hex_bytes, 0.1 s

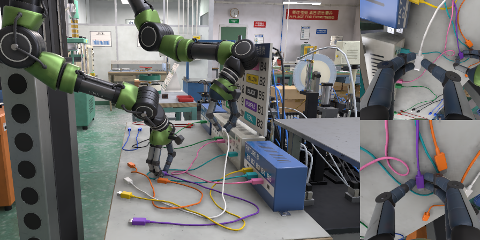R -54 365 912, 0 100 0, -60 0 -80, 17, tips 0 -17 144, 12 16 147, -12 17 147. L 134 230 942, -1 100 -1, -95 -1 -31, 10, tips 0 11 144, 12 -16 147, -12 -18 145. Base. Camera 383, 0 22 98, 100 0 0

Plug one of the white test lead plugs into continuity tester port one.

8008037A9800800800C7B8007EC80C800800800800800800800800800800800800FFF800800800800800800800800800800800800
